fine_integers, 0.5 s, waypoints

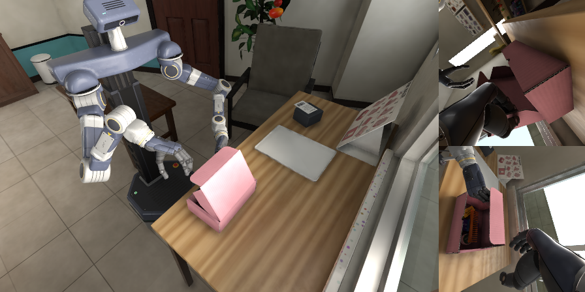R 593 -168 1047, 48 -22 -85, 56 82 10, 55, tips 15 11 124, 21 82 126, 4 82 125, -12 82 121, -27 84 109. L 630 83 909, 100 1 -9, -1 100 1, 0, tips 15 -32 123, 20 -43 123, 4 -43 122, -12 -44 120, -27 -49 109. Base. Camera 1030 -390 1621, -51 50 -70, 71 70 -2
59305,-16753,104700,7957,24676,-815,5541,1527,1129,12418,2115,8176,12555,385,8164,12509,-1242,8233,12138,-2729,8433,10924,63027,8343,90915,-36,16648,149,0,1507,-3152,12288,2044,-4340,12315,447,-4312,12205,-1211,-4440,12007,-2742,-4855,10898,0,0,0

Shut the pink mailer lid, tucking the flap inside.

61450,-8384,105813,15793,25549,-1099,5559,1548,1091,12427,2063,8199,12504,388,8181,12513,-1239,8236,12134,-2733,8446,10921,63136,8289,90600,-32,16757,86,0,2211,-6462,10783,1750,-2054,10920,557,-3263,11541,-1237,-4390,11983,-2734,-4852,10899,2,6,0
